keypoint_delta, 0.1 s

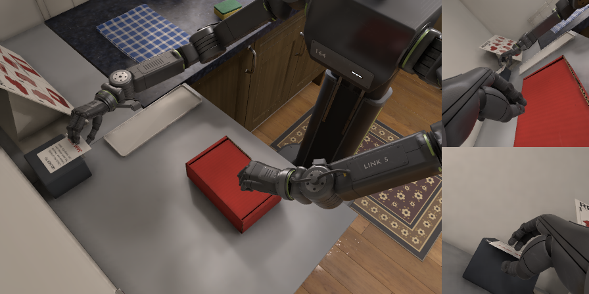R -349 764 551, -28 57 -77, -45 -79 -42, 26, tips 12 20 105, 20 58 105, 5 58 105, -8 34 56, -18 33 50. L 80 719 405, -29 94 17, 83 34 -45, 0, tips 13 -36 104, 20 -42 105, 5 -41 105, -8 -33 50, -18 -33 45. Base. Camera 841, 2 82 57, 100 -2 0

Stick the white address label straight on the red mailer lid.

R499500498501503503497496499t500500500i500501499m500500500r500500500l500500500 L500500501t499498499i499502499m500501500r500499500l500499500 B500500500
